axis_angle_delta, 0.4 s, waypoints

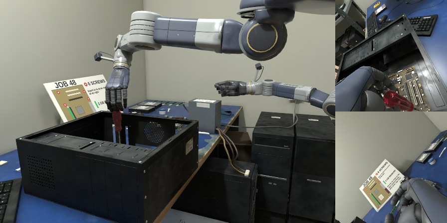R 596 -28 226, -12 99 -5, 99 12 1, 8, tips 18 31 106, 18 63 108, 7 44 74, -10 40 66, -21 39 60. L 525 473 202, 11 -7 -99, 81 -57 13, 23, tips 14 -29 124, 23 -67 125, 3 -66 125, -13 -62 121, -28 -65 109. Base. Camera -417 693 411, 88 -40 -24, -42 -91 -2

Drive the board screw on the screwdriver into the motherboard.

right position: 0.0 0.0 0.0; rotation: 0.32 -0.72 0.61 0.1; thumb: 0.0 -0.1 0.0; index: 0.0 0.0 0.0; middle: 0.0 0.0 0.0; ring: 0.0 0.0 0.0; little: 0.0 0.0 0.0
left position: 0.1 -0.2 -0.9; rotation: -0.13 0.12 0.98 12.2; gripper: 0.8; thumb: 0.5 -3.7 -1.7; index: -0.3 2.5 -1.0; middle: 0.2 1.3 -0.6; ring: 0.0 0.0 0.0; little: 0.0 -0.1 0.0
base: 0.0 0.0 0.0
